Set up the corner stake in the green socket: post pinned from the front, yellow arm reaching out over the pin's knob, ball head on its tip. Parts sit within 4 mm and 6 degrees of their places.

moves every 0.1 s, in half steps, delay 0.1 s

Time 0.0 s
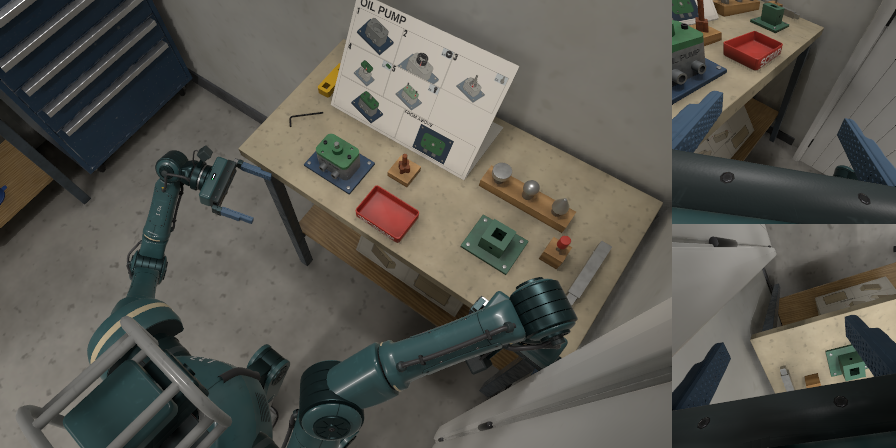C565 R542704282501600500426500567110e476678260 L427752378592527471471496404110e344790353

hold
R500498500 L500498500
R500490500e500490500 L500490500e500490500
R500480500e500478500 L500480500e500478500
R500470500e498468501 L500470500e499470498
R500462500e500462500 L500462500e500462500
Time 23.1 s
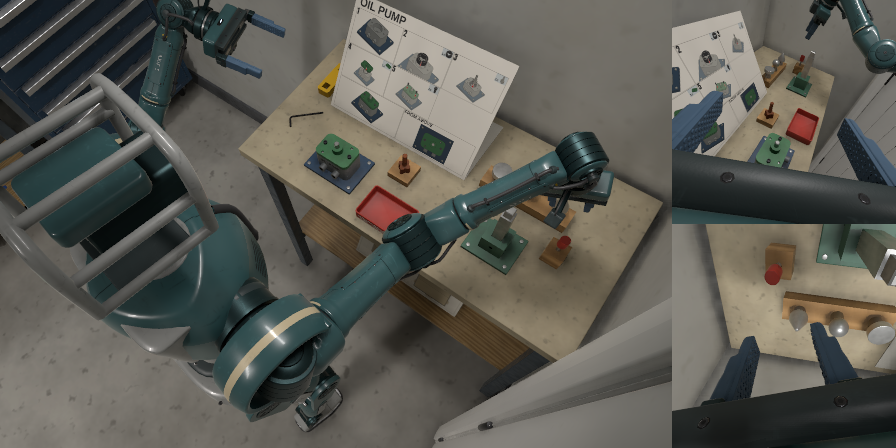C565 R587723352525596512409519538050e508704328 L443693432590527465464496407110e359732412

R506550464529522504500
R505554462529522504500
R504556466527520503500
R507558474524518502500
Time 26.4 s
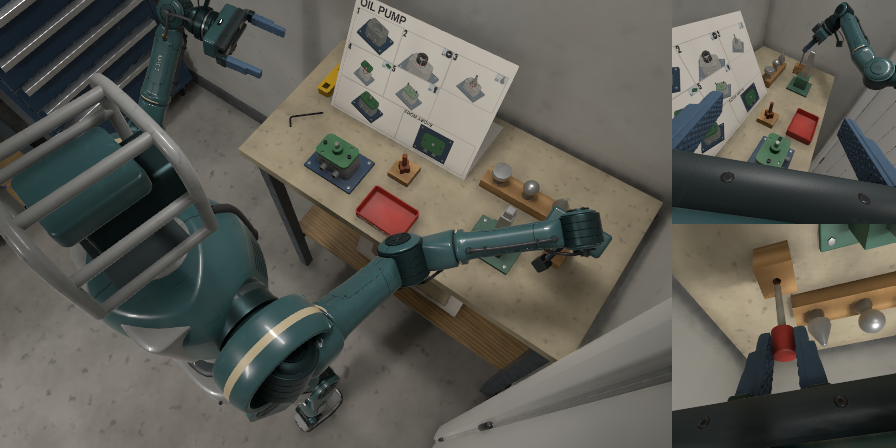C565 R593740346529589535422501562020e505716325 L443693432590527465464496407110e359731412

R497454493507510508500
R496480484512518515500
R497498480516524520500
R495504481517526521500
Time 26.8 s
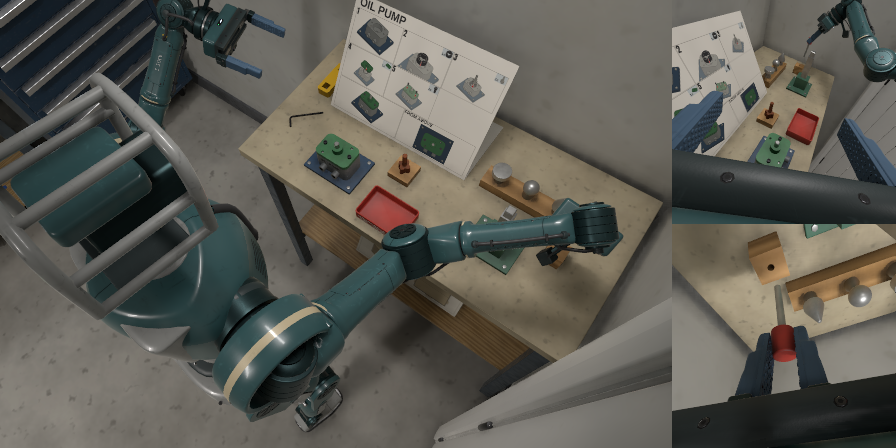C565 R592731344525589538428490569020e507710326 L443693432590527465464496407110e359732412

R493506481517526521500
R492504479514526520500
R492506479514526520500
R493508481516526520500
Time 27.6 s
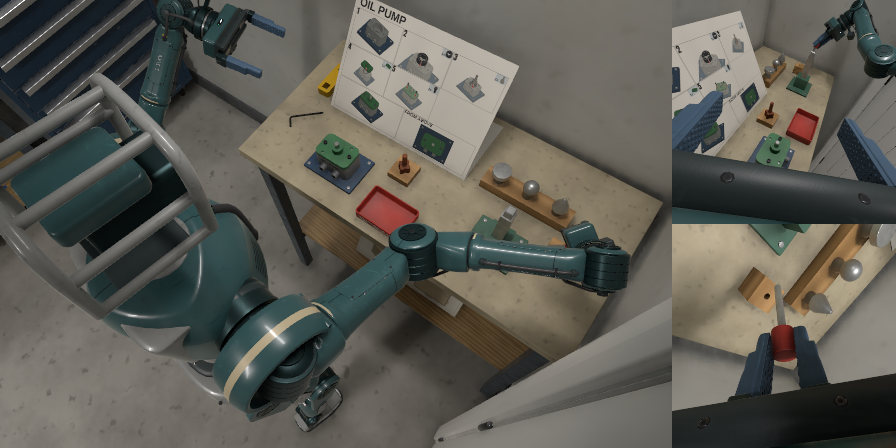C565 R589734336515584552469454583020e510707325 L443693432590527465464496407110e359731412

R488508485515526522500
R488508485515526522500
R486508486516526520500
R485508489516526520500
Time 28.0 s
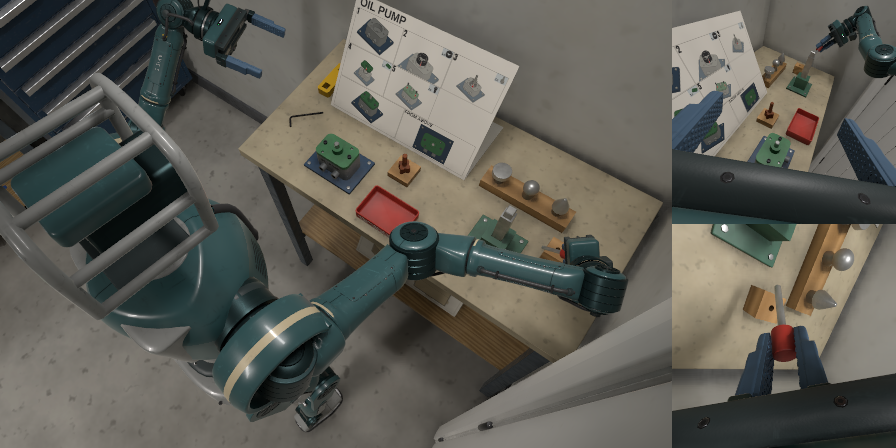C565 R586736333513579559494441580020e509707325 L443693432590527465464496407110e359731412

R485510489516526520500e493490511
R484510491517526521500e493490511
R482510492515526522500
R482510492514526520500
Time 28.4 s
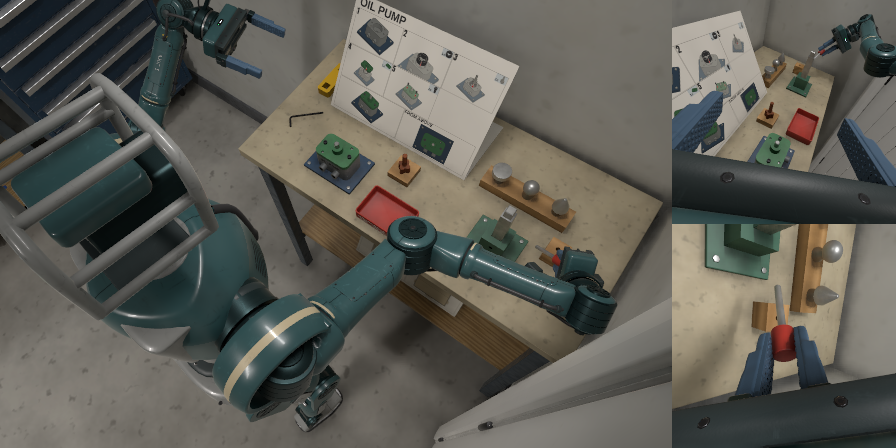C565 R582739330514574566520432571020e508706327 L443693432590527465464496407110e359732412

R482512492516526520500
R480512493517526521500
R480512493517526521500
R478512493516526520500
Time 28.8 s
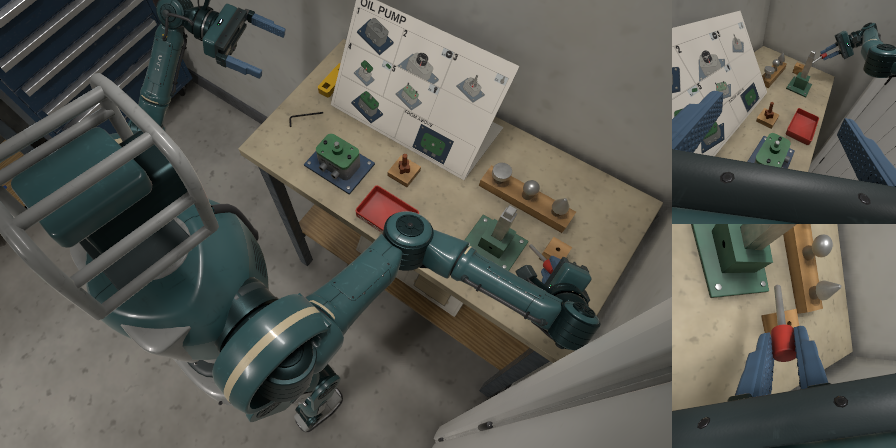C565 R578741329516568572544430556020e506705329 L443693432590527465464496407110e359732412

R476514494516526520500
R477514496516526520500
R477514496517526521500
R475514497517526521500
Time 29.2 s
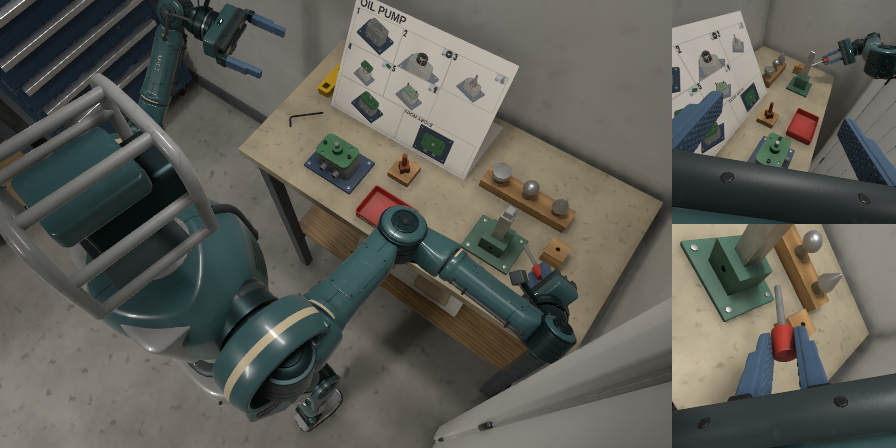C565 R573744328521561576564433536020e503705332 L443693432590527465464496407110e359732412

R475514497514526520500
R473516497514526520500
R471516498516526520500e489478515
R472516500516526520500e500460511
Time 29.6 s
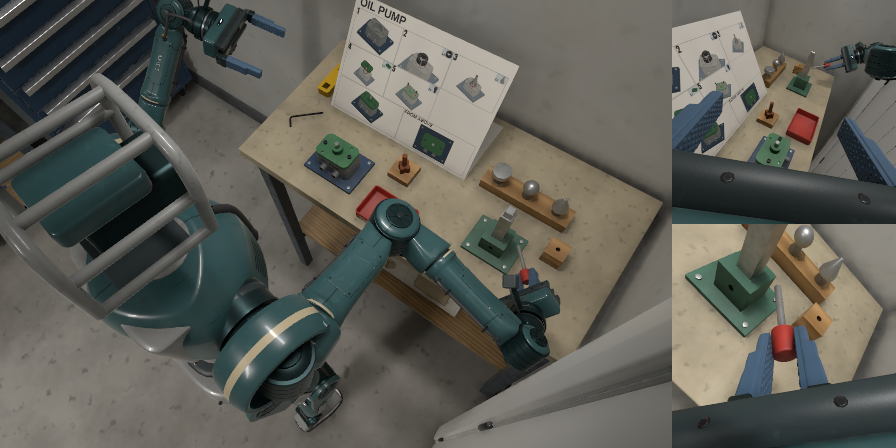C565 R567748327528556578580441514020e500703335 L443693432590527465464496407110e359732412

R471518498517526521500e507448508
R470518499517526521500e508446505
R468518501515526522500e506450504
R467520502514526520500e500468504
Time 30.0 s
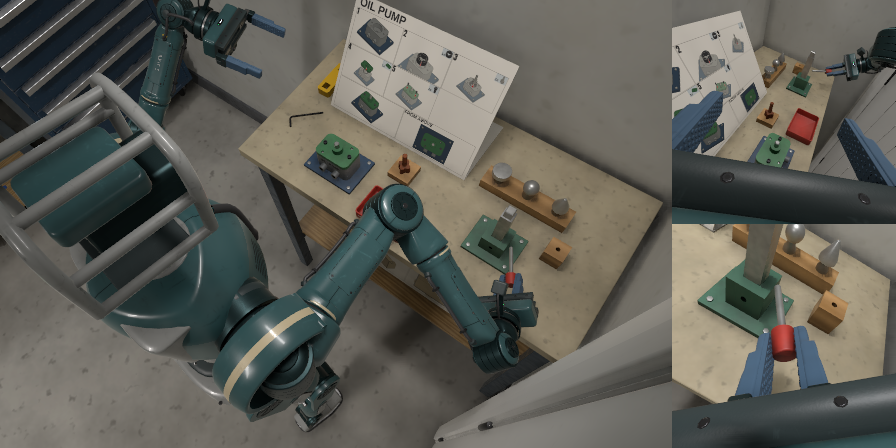C565 R561751327535551579588455489020e500693337 L443693432590527465464496407110e359731412

R467520502516526520500
R465520503517526521500
R465520503517526521500
R463522503516526520500
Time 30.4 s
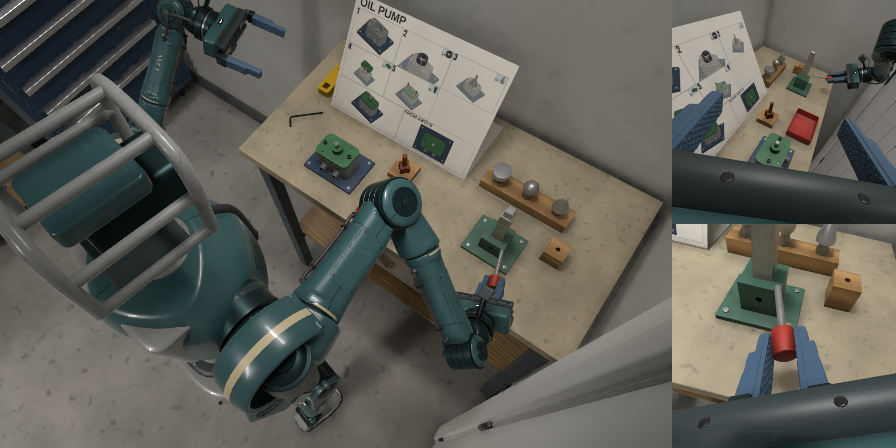C565 R553756327543547577590472467020e499687339 L443693432590527465464496407110e359732412

R463522505516526520500
R463522505516524520500
R466522506514524520500
R472522506513522518500
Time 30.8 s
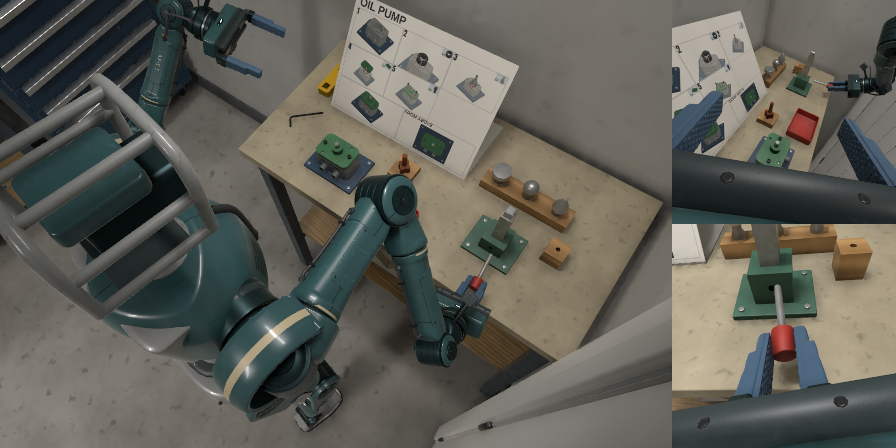C565 R545761328551546573584491447020e498686340 L443693432590527465464496407110e359732412

R488520513509514512500
R503518518504506505500
R505510513503502501500
R501504504
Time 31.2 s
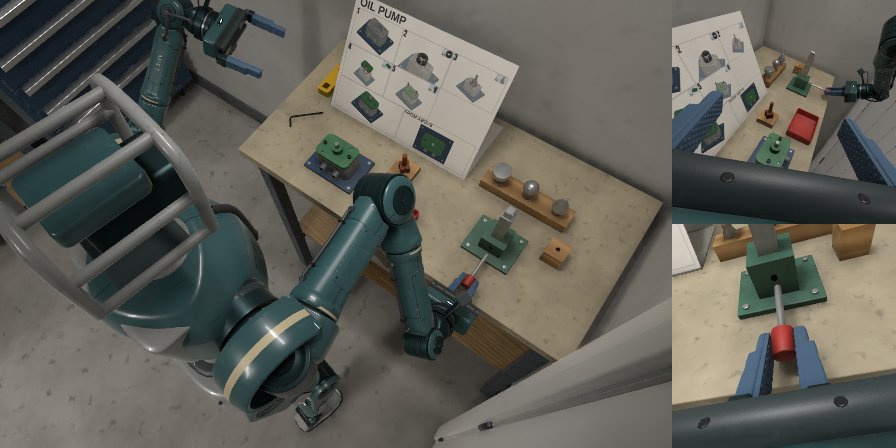C565 R543765332554545571580500439020e497685340 L443693432590527465464496407110e359732412

hold
hold
R505500507
R508500514
R509498518
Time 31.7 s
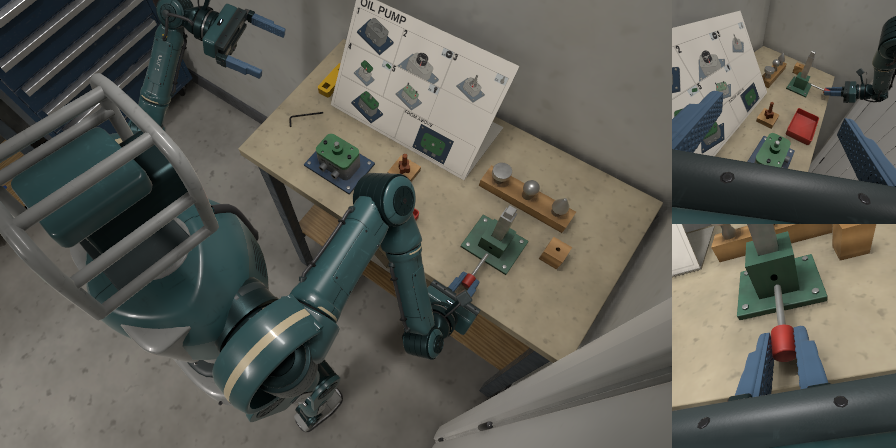C565 R543765332554545571579501439020e497685340 L443693432590527465464496407110e359732412

R510500515
R509500512
R508500510
hold
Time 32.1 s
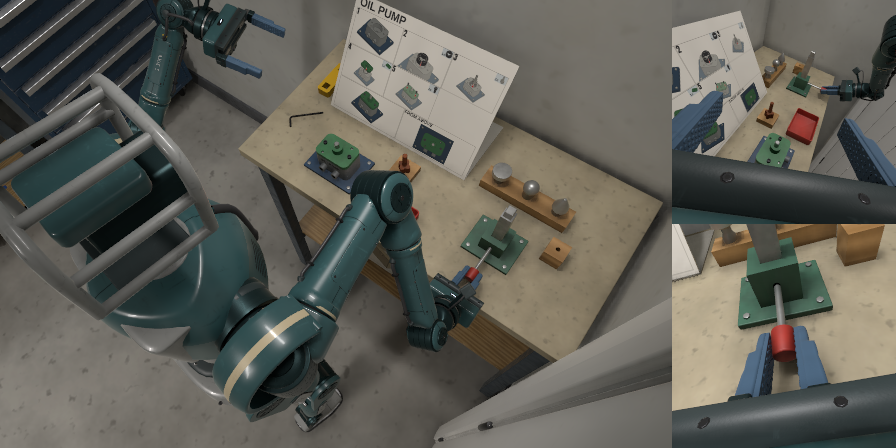C565 R545765335554545571579501439020e496684341 L443693432590527465464496407110e359732412

R503500503
hold
hold
R509500512
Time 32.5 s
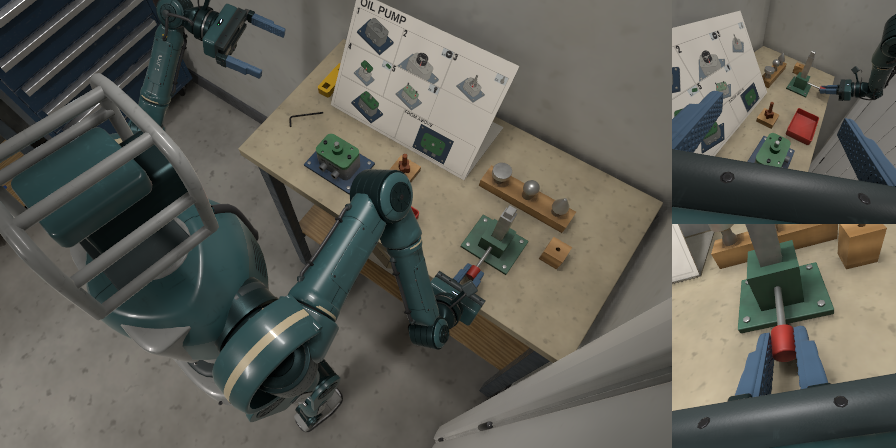C565 R546765336554545571580501439020e496683341 L443693432590527465464496407110e359732412

R520500525
R525500533502502499500
R528500534
R527500532
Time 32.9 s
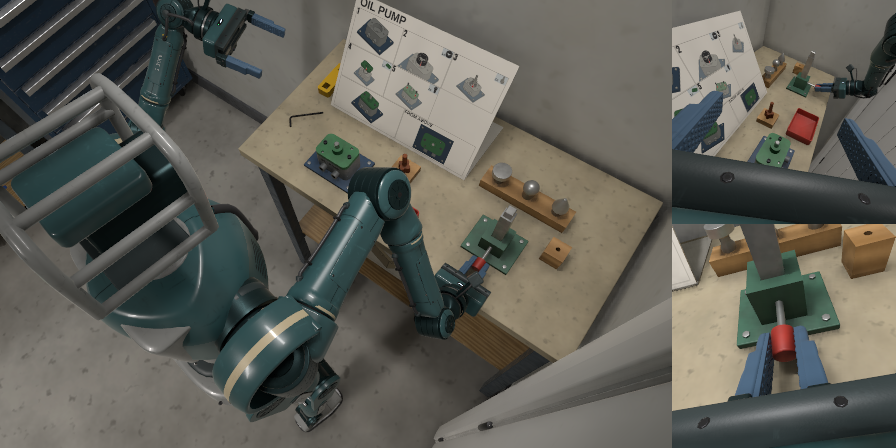C565 R550765342555544571579501439020e495682341 L443693432590527465464496407110e359732412

R524500529
R517500523
R513500517
R507500508
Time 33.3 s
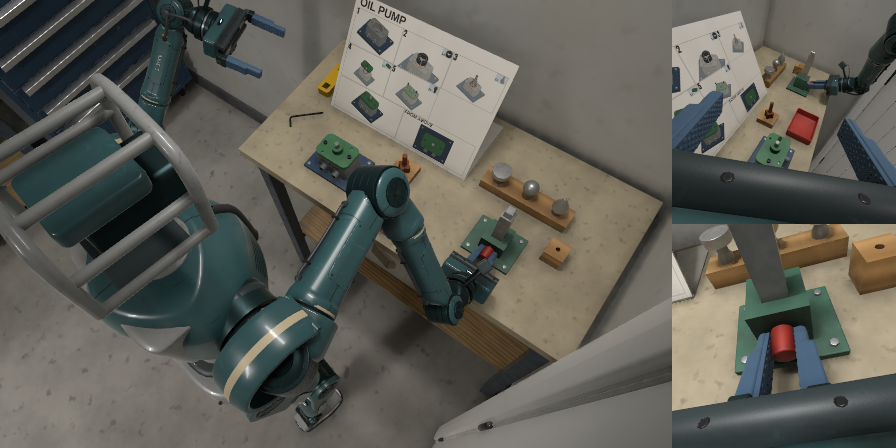C565 R555765348555544571579501439020e494681342 L443693432590527465464496407110e359732412

hold
hold
R503500501500500500530
hold
R501500502
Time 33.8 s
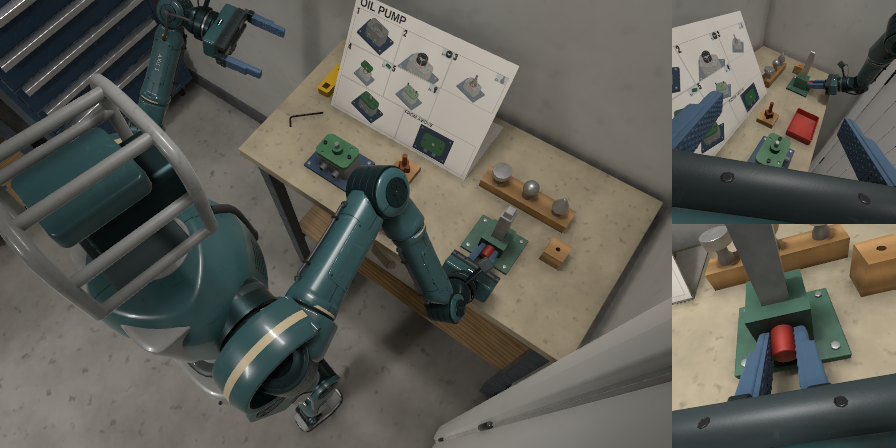C565 R555765348554545571579501439025e494681342 L443693432590527465464496407110e359732412

hold
hold
hold
hold
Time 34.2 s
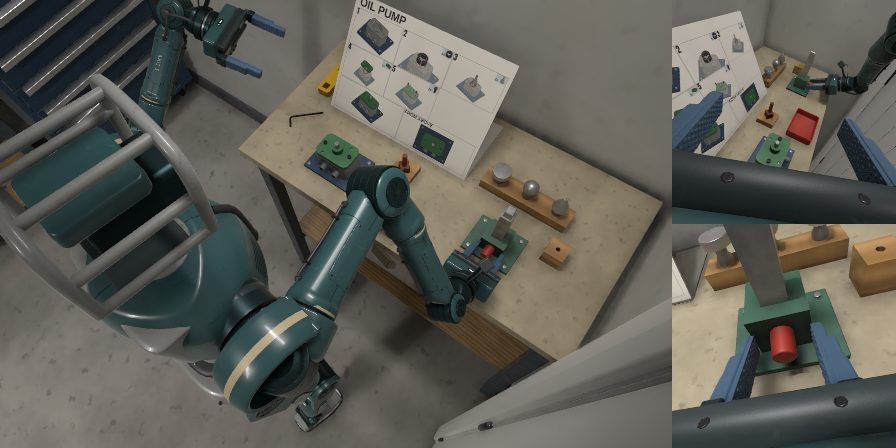C565 R556765348555545571579501439050e494681342 L443693432590527465464496407110e359732412

hold
R489492489 L503510507497494503460
R477484472 L506522517497488508460
R458482456497496508500 L511536524495482515460
R443486447494492517500e505480496 L514546531492478518460
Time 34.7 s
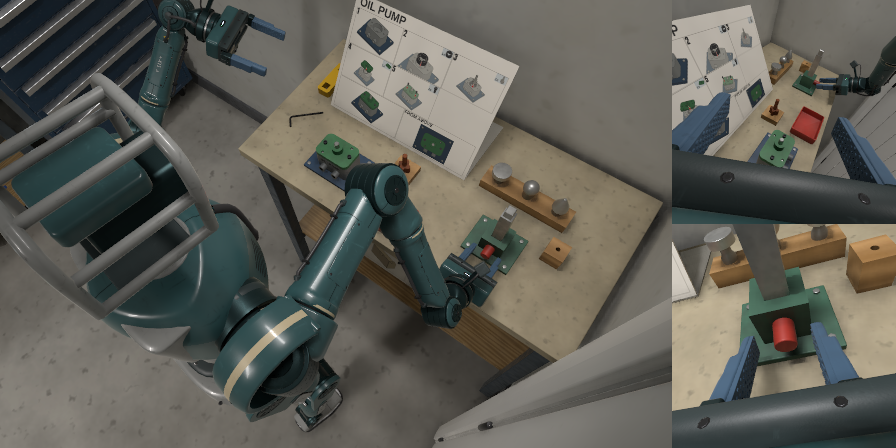C565 R552763344554545571579501439050e494680342 L444697434590530470471493405093e358732412

R435494448492490524500 L516554537491474521460
R433502453492486531500 L517556539491472521500
R432508455491484533500 L515556539491470521500
R432508455489486534500 L515556539490470523500
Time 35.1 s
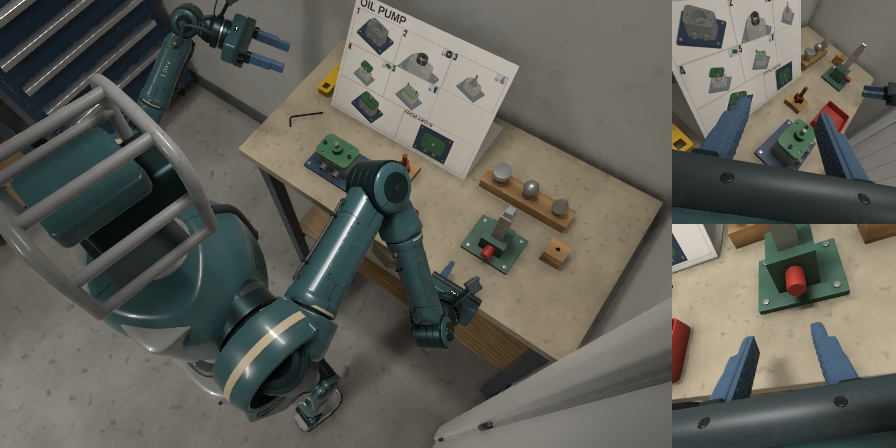C565 R538762333537559572583513446050e495676341 L448708442589543485492483402057e355731411

R432508455489486534500 L515556539490472523500
R432508455489486532500 L515556539491472521500e510498503
R431508453489486532500e528492483 L514556537491472521500e514500503
R431506453489484534500e533488479 L513556536491470522500e515498507
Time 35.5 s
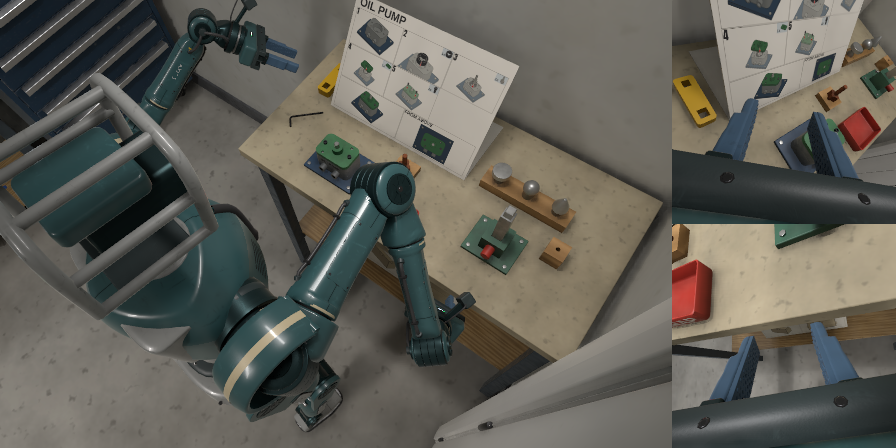C565 R522764323514571569583530453050e496677340 L451721451583556500516476404049e355730412

R433504453489484534500 L512556536491470522500
R431504453489486534500 L512556536489472521500
R429504454489486534500 L512556538489472521500
R432502455490486531500 L512556536491472522500
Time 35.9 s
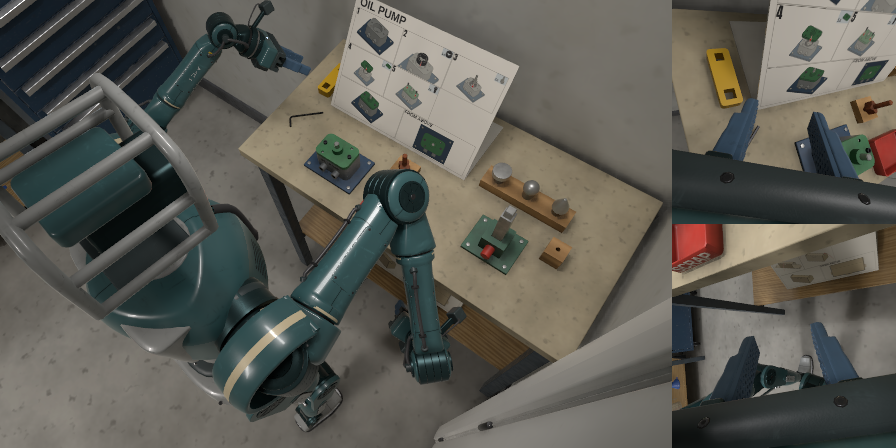C565 R507764313487577563578547459050e501677337 L453734459570570511541473413049e359729414

R436502456490486530500 L511556534491472522500
R444502459492486529500 L511556534491470521500
R456500469493490522500 L511556534491470521500
R471500481495494515500 L511556534491472522500
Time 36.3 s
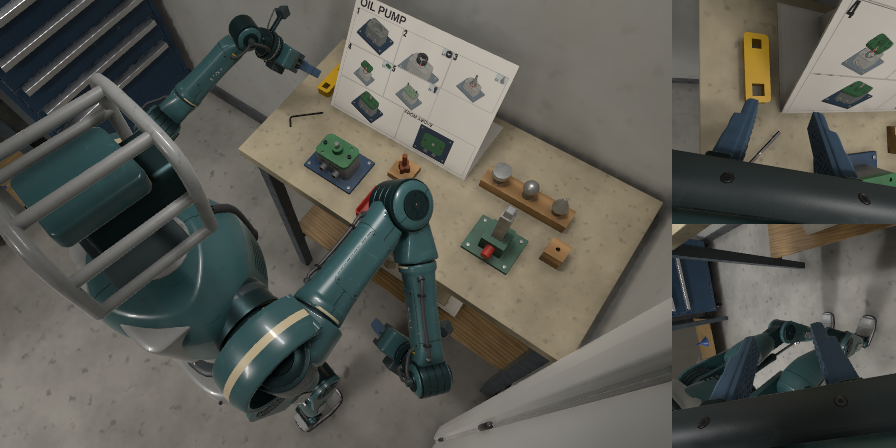C565 R494765303465576555570560463050e504683336 L456746467554582520563476426049e367729416

R486500490 L513558534491474521500
L515558529491478516500
L514548520495486510500
L513536512
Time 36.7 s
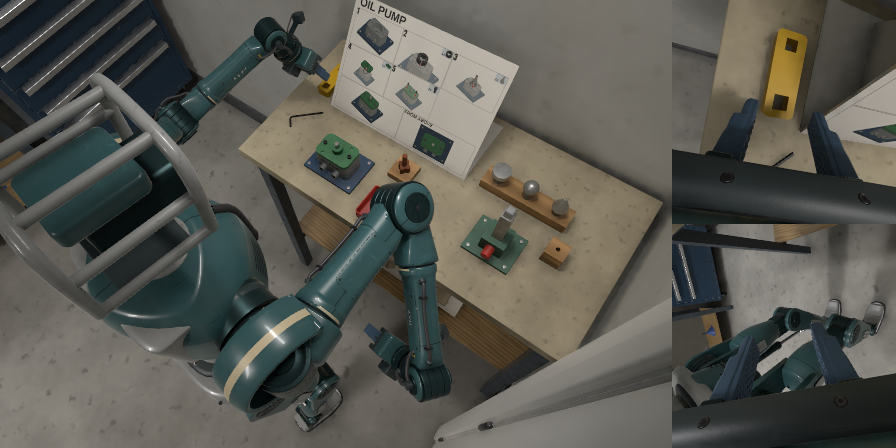C565 R492765301460575553568563463050e504685336 L459759474538590522578481440049e378728418

L507520506
hold
hold
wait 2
L505512502e511506494
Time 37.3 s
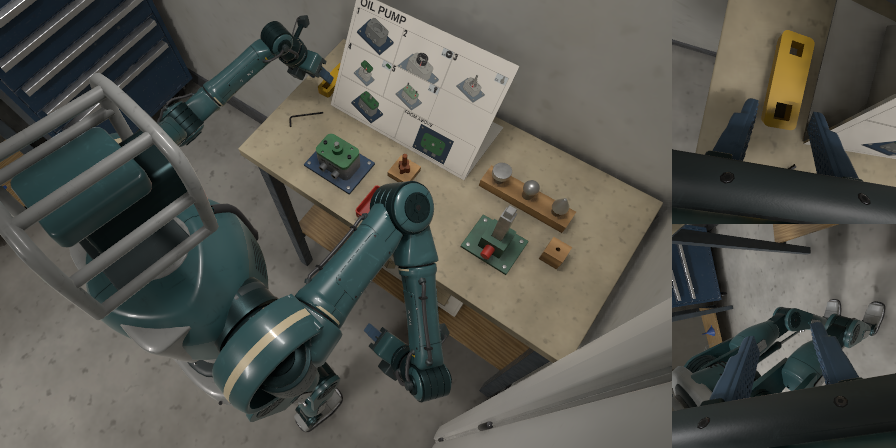C565 R492765301461575553568563463050e504685336 L460762475538590523579482441049e381728418

L510526505501502502500
L513532506
L514530508
L513528506
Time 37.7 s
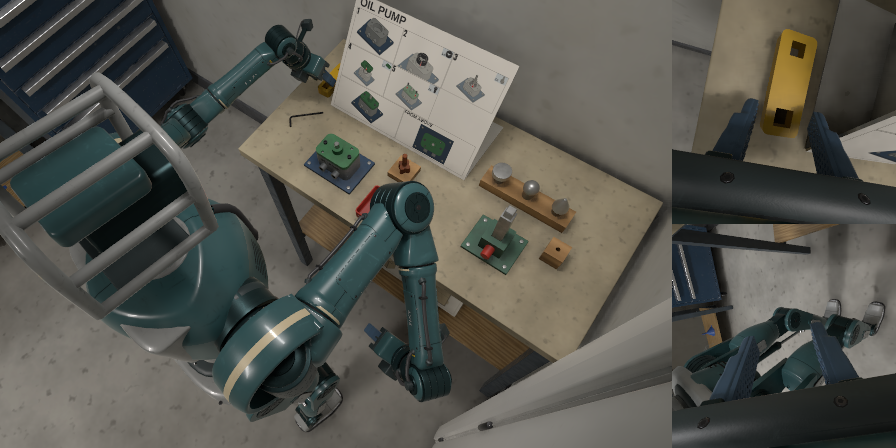C565 R492765301461575553568563463050e504685336 L462767476537590523578483440049e384729417

L509524507
L506514504
hold
hold
